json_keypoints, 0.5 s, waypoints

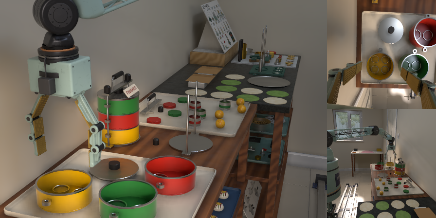R 800 780 121, -2 -2 -100, -100 10 1, 146. Camera 265 1656 573, 30 -90 -31, -95 -32 2
{"arm": {"points": [802.0, 781.9, 241.0, 882.7, 772.0, 119.9, 717.5, 788.0, 122.2]}}

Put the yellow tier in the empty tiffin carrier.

{"arm": {"points": [806.7, 790.0, 231.8, 889.2, 782.0, 111.7, 724.0, 797.9, 111.8]}}
